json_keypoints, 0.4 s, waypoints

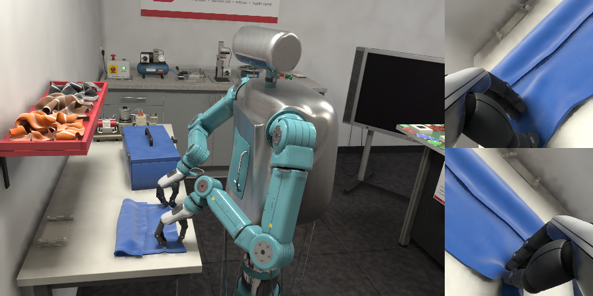R 347 -135 28, 2 0 -100, 100 -1 2, 0, tips 14 38 125, 20 52 126, 4 51 125. L 348 88 21, 1 0 -100, -100 1 -1, 32, tips 15 -23 124, 21 -70 125, 4 -71 125. Base. Camera 441 1133 768, -21 -91 -37, -98 20 6
{"right": {"points": [345.2, -134.6, 147.8, 337.3, -135.1, 27.6, 357.3, -135.3, 28.0], "thumb": [14.5, 37.7, 124.9], "index": [20.2, 51.8, 125.6], "middle": [4.3, 51.1, 125.1]}, "left": {"points": [346.3, 88.4, 140.5, 322.0, 88.5, 20.1, 374.2, 88.0, 20.9], "thumb": [15.1, -23.1, 124.3], "index": [21.2, -70.1, 125.1], "middle": [3.7, -70.5, 125.5]}, "base": [0.0, 0.0, 0.000]}

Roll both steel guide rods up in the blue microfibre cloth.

{"right": {"points": [344.9, -134.8, 147.8, 336.9, -135.2, 27.6, 356.9, -135.6, 27.9], "thumb": [18.4, 66.2, 112.1], "index": [19.5, 33.1, 116.6], "middle": [4.8, 42.3, 120.3]}, "left": {"points": [343.3, 87.9, 137.7, 320.6, 88.2, 17.0, 372.7, 87.7, 18.5], "thumb": [15.0, -23.0, 124.3], "index": [20.6, -69.8, 125.8], "middle": [3.8, -70.6, 125.5]}, "base": [0.6, 0.0, 0.000]}
